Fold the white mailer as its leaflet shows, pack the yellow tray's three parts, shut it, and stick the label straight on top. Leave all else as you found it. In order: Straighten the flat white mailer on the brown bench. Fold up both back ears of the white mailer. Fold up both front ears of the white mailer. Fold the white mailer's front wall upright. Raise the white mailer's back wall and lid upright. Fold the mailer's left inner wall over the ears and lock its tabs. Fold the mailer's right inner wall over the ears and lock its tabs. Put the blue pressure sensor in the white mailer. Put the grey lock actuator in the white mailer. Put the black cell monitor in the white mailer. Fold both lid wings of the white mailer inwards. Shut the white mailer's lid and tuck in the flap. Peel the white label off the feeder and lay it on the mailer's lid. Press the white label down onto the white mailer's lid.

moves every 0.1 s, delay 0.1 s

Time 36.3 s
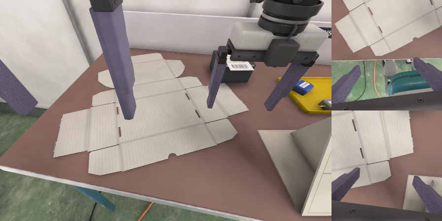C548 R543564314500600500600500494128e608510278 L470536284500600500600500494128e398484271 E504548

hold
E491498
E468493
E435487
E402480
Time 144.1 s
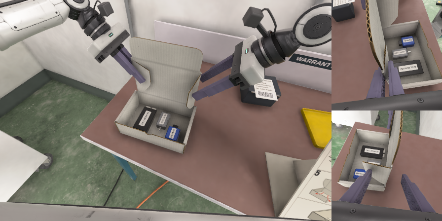C553 R522581334440577522534500594071e621523270 L481587349560577477465500406008e402534299 E503553

R488500504500500501460
R492500501
R493500501501501500460
R497500502501501500460
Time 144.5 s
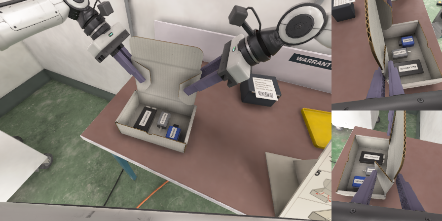C553 R516581336439576522534500594036e617523275 L481587349561576478465500406008e402534299 E503553

R499500501500500500469
hold
hold
hold
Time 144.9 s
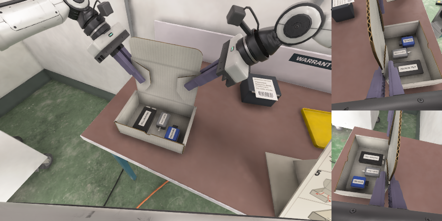C553 R516581336439577522534500594008e616523276 L481587348560576477464500407008e402534299 E503553

R500500500500501500540
hold
hold
hold
hold
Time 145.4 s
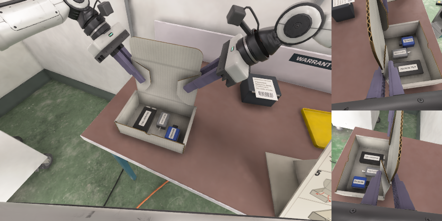C553 R516581336439577522534501594036e616523276 L481587349560576477465500406008e402534299 E503553

hold
R503500500
R518495493499500497500
R534487487499500495500
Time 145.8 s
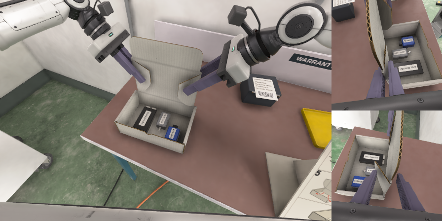C553 R517580335440577522534500594048e617523275 L481587349560576477465500406008e402534299 E503553

R537480491498500493500e513488480
R531475501496500492500
R519470515496500490500
R507468525496500489500
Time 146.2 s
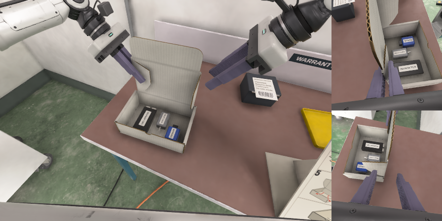C553 R532571334449584519535500594047e622518268 L481587349560576477465500406008e402535299 E503553

R491472528496500491500
R477478526497500492500
R466486522498500494500e456480529
R459492518499500496500e456484525
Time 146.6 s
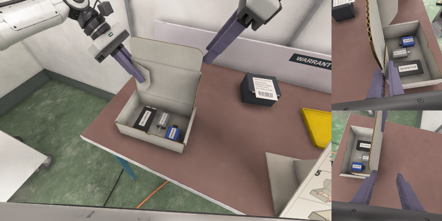C553 R526559345460591514534501594047e607509280 L481587349560576477465500406008e402534299 E503553

R457495517500500497500e456489522
R457495516500500497500
R457496512499501497500
R459497506499501496500
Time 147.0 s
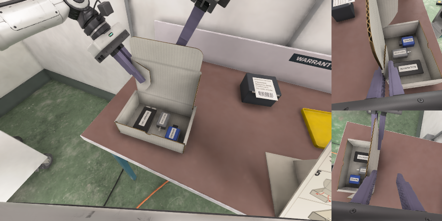C553 R507557352465593512534501594047e587504291 L481587349560577477465500406008e402534299 E503553

R471499491500500497500
R483501477500500498500e497490496
R489506471499500495500e495488496
R488512471497500491500e486490498
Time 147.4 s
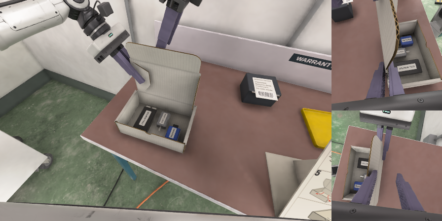C553 R496557346473595512535498594046e574500293 L480587348560577477463500407009e402535299 E503553

R489520475496500487500e476493500
R492525482497500485500
R496528490499501484500 L501501505
R499527496499501484500 L501501505499497500540
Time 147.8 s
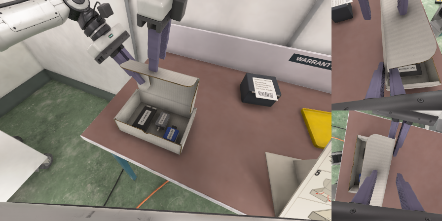C553 R493566339495599511535492593046e561498294 L481587348560577477463501407010e402535299 E503553

R500519498499500490500 L501501505499497500540
L500501504499498500540
L500501502499498501540
L501500500499499500525
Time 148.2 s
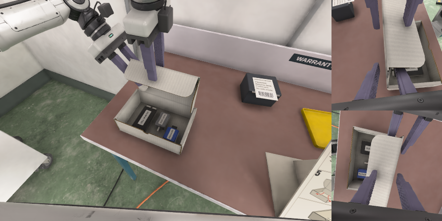C553 R492570338504599510534490593048e555499294 L481587349560577477465500406045e402535299 E503553

hold
hold
hold
L498500500
R501502500 L485505500501500501500
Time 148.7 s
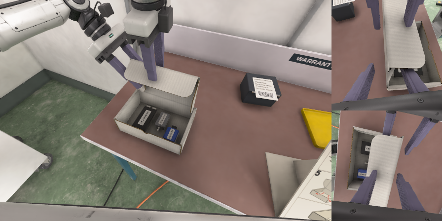C553 R493570338504599510534490593047e555499294 L481587349560576477465500406060e402535299 E503553

R501501499 L471510500501500503510
R501500498 L466513499502500506500
R501499498 L468515496504500510500
L478516488505500513500e483490489
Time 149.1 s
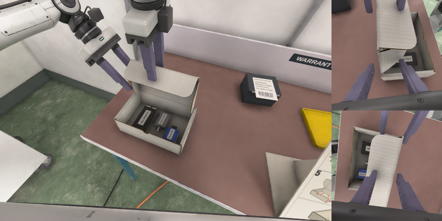C553 R492569337504599510534490593047e555498294 L471591348557580479465500406060e398535296 E503553

L487517481505500514500e485489489
L491517478505500514500e488490491
L492516479505500514500
L495509488503500509500
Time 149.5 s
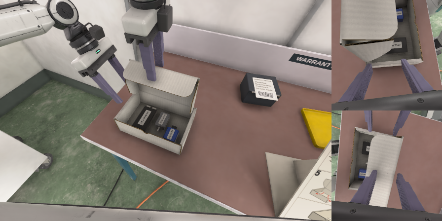C553 R492569337503599510534490593047e555498294 L463598341539591486465500406070e391532291 E503553

L498503496
hold
hold
hold
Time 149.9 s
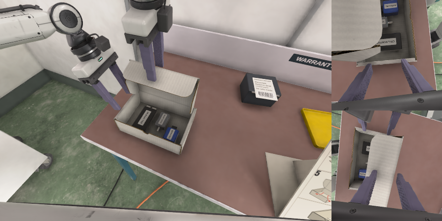C553 R492569337504599510534490593047e555498294 L462601338532594488465500406070e390530290 E503553

Re504508504
Re506517508
Re506522510
Re506524510
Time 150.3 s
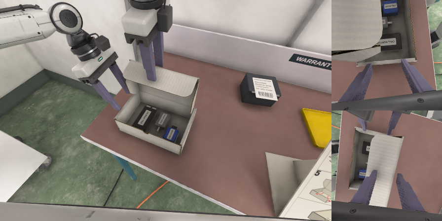C553 R492569337504599510534490593047e556501295 L462601338532594488465500406070e390530291 E503553

Re504524509
R502503501500501500500e503519506 L501503501500501500500
R502505502500502500500e503512503 L502508504500504500500
R501506503501503500500e501506502 L503512506500505500500
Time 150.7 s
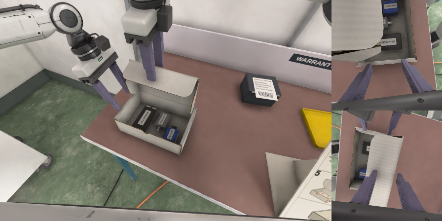C553 R492569337504600509535490593047e557511299 L462601338532594488465500406070e390531291 E503553

R501506503501504500500 L502512503
R498509498501503500500 L501510500
R494514487503502499500
R491518480505501498500 L499508500
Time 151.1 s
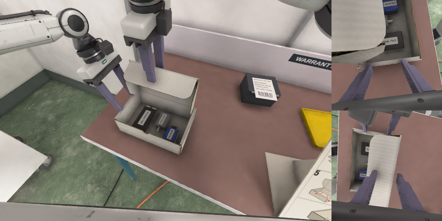C553 R492571337504599510539489592047e557513300 L463604340532594487461500408070e392532293 E503553

R491520479506500498500
R491523479506500497500
R492525481506500497500
R493526483507500497500
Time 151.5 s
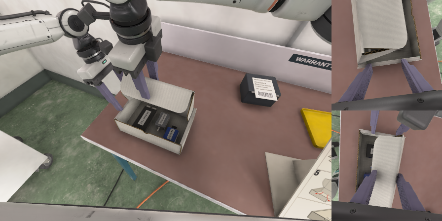C553 R487578327508598519539480590049e556513300 L463604340532594486461500408070e392533293 E503553

R495527486508500497500e488501499
R496527489508500496500
R497526492507500496500
R498524493506500497500
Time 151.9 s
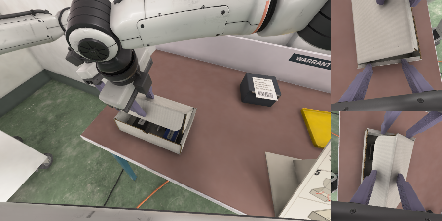C553 R484588320513594531537466586049e550514300 L463604340532594486461500408070e392532293 E503553

R499523495505500498500
R498521493503500499509
R496515488501500499500
R494511485500500500513
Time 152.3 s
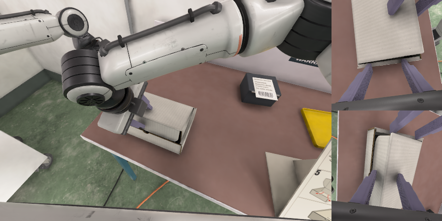C553 R483597317516591539536458583049e544517299 L463604340532594486461500408070e392532293 E503553

R494514485
R496517489
R497519494
R498518498
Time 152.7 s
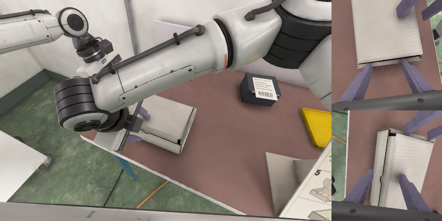C553 R481602311517590539536457583063e540520299 L463604339532594486461500408070e392532293 E503553

R499515500
R500510501
R500505501
hold
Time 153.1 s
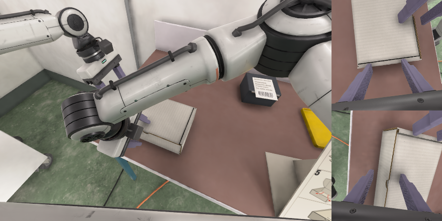C553 R480608310517590540536457583063e538523299 L463604340532594486461500408070e392532293 E503553

hold
R506485500496500501460
R513466499493499503460e529479503
R523462497492499506460
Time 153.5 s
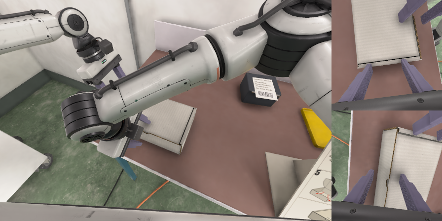C553 R482603309516592537536460584062e544519299 L463604339532594486461500408070e392532293 E503553

R532469492492499508500 L500505500501501500496
R537475489492499509500 L499489499505502496500
R539478487491499510460 L501472497510503490488
R539478486491499510477 L513468493516504483500e469498471
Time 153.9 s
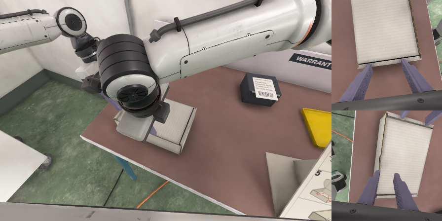C553 R494591306504596527539473588023e564515299 L463602339534593488459503409069e390532290 E503553

R540479485491499510500 L527476490520506477492e468505467
R540480485492499509500 L534481489521507475500
R540481484493500507500 L536481489522507475493
R541483483494500505500 L542480488521506475500
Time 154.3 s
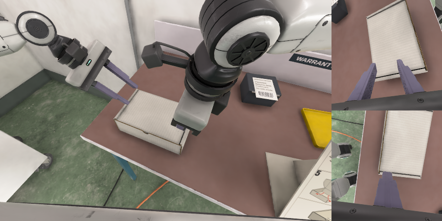C553 R511582300488598515540491591000e595517291 L473591335561578509459541418050e377534277 E503553

R542484481496499504500e548504462 L547481489520505477497
R542486480497499502500e544501459 L551485493515502483500
R542487479498500501500 L553489496510500489500
R541488479 L552494499506498494500
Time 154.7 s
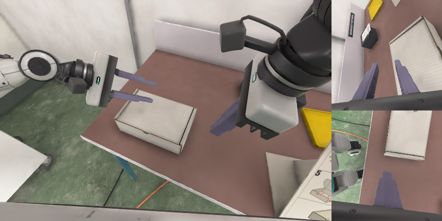C553 R530574291481598509539499592000e616518275 L493583331583550523473573438040e375541273 E503553

R539490480 L550497500503497498500
R525494487 L550497500501497499500
R509498495 L551497502501497499500
L551498504501496499500
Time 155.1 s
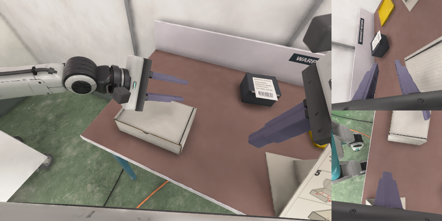C553 R545570283480598509540500592000e628521257 L519581330585544528479579442040e392546291 E503553

L552497504502495499500
L552497503502495500500
L552498503502496500500
L552498503502496500500
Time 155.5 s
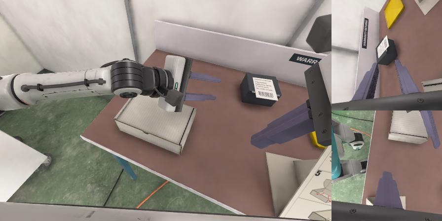C553 R545570283481598508540500592000e628521258 L539579331584543533482580442040e408555299 E503553

L551499503502496500500
L551504504502496499500
L550510507503496499500e552513499
L545521510505497499500
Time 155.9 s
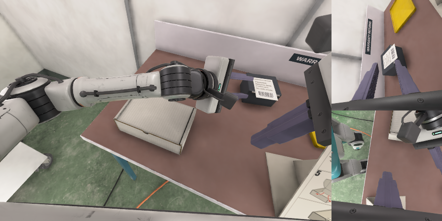C553 R545570283481598508540500592000e628521258 L563579332583541539486582444040e433561303 E503553

L540530513506499499500
R500500500 L535536516506499499500
L531538517507499499500
L519528511505500499500
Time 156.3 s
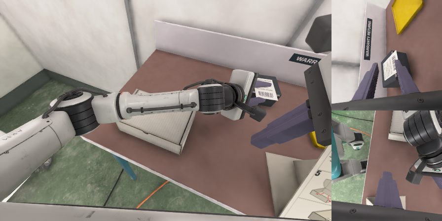C553 R545570283481598508540500592000e628521258 L582590337583536543489586450040e452568298 E503553

L506513505502500500500
hold
hold
hold
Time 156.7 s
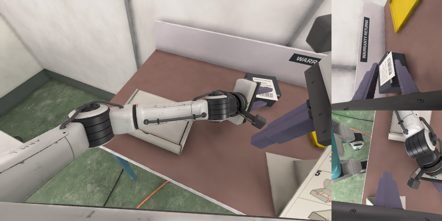C553 R545570283481598508540500592000e628521258 L588597340583533545490588454040e458572295 E503553

hold
hold
L499501501
hold
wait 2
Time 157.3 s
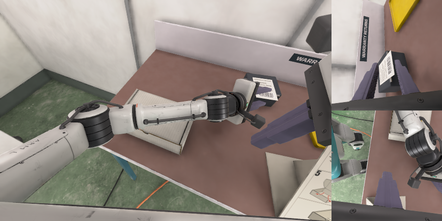C553 R545570283481598508540500592000e628521257 L587597340583533545490588454040e457572295 E503553

L505505506500503499500
L511509512500506497500
L515509513
L517506510
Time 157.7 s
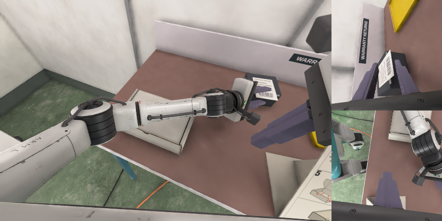C553 R545570283481598508540500592000e628521257 L590600344586531541490588454040e460570295 E503553

L512503505
hold
hold
L500500500499500500460
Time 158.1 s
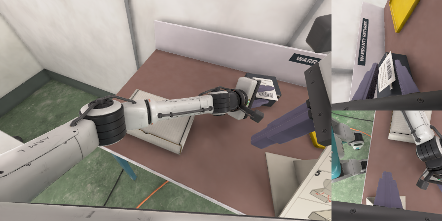C553 R545570283481598508540500592000e628521258 L594601346586531541490588455040e466568294 E503553

hold
L500500500
hold
hold
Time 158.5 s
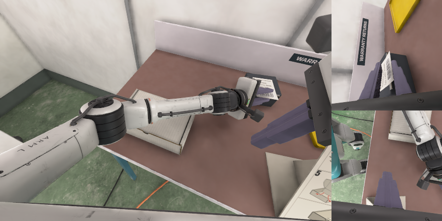C553 R545570283481598508540500592000e628521258 L594601346586531540490588454013e466567295 E503553

hold
L500501499
L499491499
L498478498
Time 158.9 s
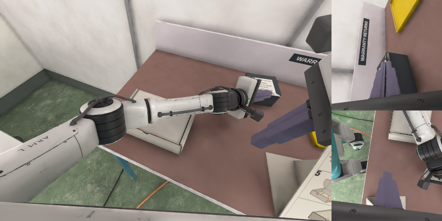C553 R545570283481598508540500592000e628521257 L594600346586531540490588454000e466567295 E503553

L495463497496500501500
L489454496492500502500
L480456490489501503500
L471465483488502503500
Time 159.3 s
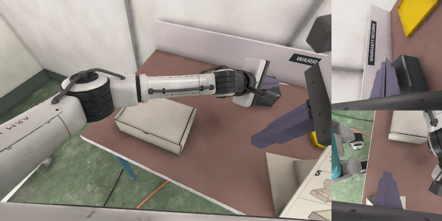C553 R545570283481598508540500592000e628521257 L591583344585536538488584447000e461555301 E503553

L462479476489504503500
L456492472490505503500
L453498471491506503500e453480505
L453501470491506503500e453481501
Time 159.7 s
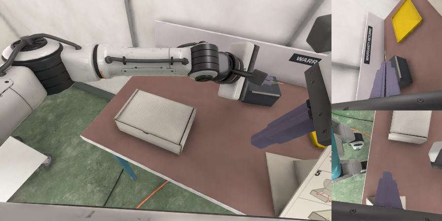C553 R545570283480598508540500592000e628521257 L573575333585545527481574435000e444542307 E503553

L453501469491506503500e453484497
L453501469491506503500e454484494
L452502472492505502500e453486491
L451503477494505502500
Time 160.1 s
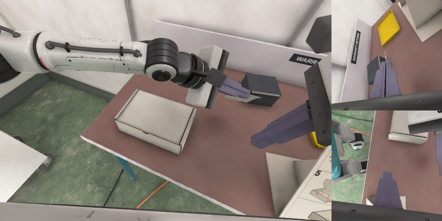C553 R545570283481598508540500592000e628521257 L552575320585551514473564428000e423535306 E503553

L448504485498504501500
R499502503 L447504492501503499500
R491508520 L447505500504502498500
R482515539 L447507507506501497500
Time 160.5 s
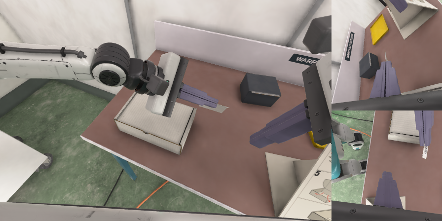C553 R544571285480598508540500592000e628521258 L529577315585551509470563429000e400533298 E503553

R479519547 L447508511507500497500
R478519548e477503533 L447507512508500497500
R477519546 L448507510508501497500
R474519545 L452506510508501497500
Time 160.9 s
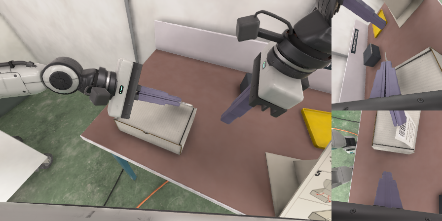C553 R535579305481598507539501592000e619523272 L505580319588546515473572436000e380539281 E503553

R469521541 L470504506505500498500
R465522537 L490501502502500499500
R463522534
R463520530
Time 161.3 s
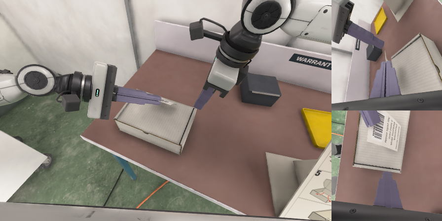C553 R521588322481598507539501592000e605526287 L495581321589542517475577441000e372544268 E503553

R476512518
R492504506
hold
L501500500
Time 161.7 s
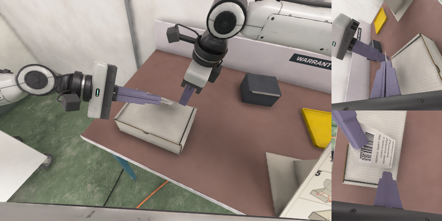C553 R513593328481598508540500592000e595529293 L495581321589542517475577441000e372544269 E503553

hold
hold
hold
L501500500
hold
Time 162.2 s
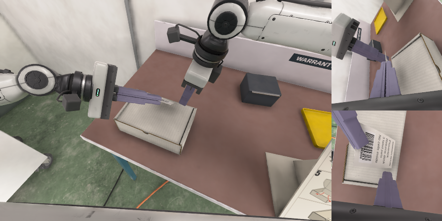C553 R513593328481598508540500592000e595529293 L495581321589542517475577441000e372544269 E503553

hold
L499510497
L497520494e498503496
L495523491
